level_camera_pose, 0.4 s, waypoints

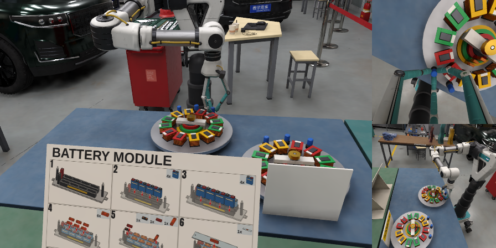R 84 516 1021, 0 100 0, -98 0 18, 13, tips 0 -14 198, 13 7 200, -10 5 200. Base. Camera 573, -2 49 87, 100 4 0
R521629505500600500402500518013t500500500i500500500m500500500 B500500500

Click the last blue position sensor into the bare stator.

R521629505500600500402500518022t500496500i503502500m497502500
